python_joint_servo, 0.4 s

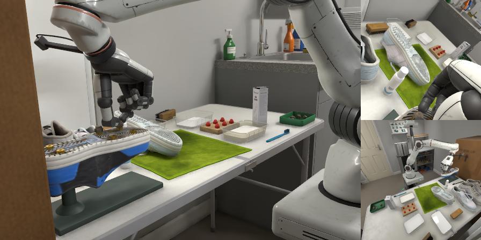R joints -52 26 77 -75 123 82, 493 350 859, 1 -4 -100, 33 -94 4, 2, tips 25 48 154, 26 81 156, 9 62 104, -14 58 93, -30 55 84. Torso joints 282. Base. Camera -164 844 1072, 66 -71 -24, -73 -68 -3
arm.servo_j([-0.915, 0.460, 1.344, -1.306, 2.145, 1.430])
arm.gripper.move(0.002)
arm.move_thumb(0.025, 0.048, 0.154)
arm.move_index(0.026, 0.081, 0.156)
arm.move_middle(0.009, 0.062, 0.104)
arm.move_ring(-0.014, 0.058, 0.093)
arm.move_little(-0.030, 0.055, 0.084)
torso.move(0.282)
base.move(0.000, 0.000, 0.000)

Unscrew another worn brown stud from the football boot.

arm.servo_j([-0.927, 0.394, 1.441, -1.265, 1.986, 1.414])
arm.gripper.move(0.000)
arm.move_thumb(0.025, 0.054, 0.152)
arm.move_index(0.027, 0.076, 0.155)
arm.move_middle(0.009, 0.062, 0.096)
arm.move_ring(-0.014, 0.057, 0.086)
arm.move_little(-0.029, 0.056, 0.079)
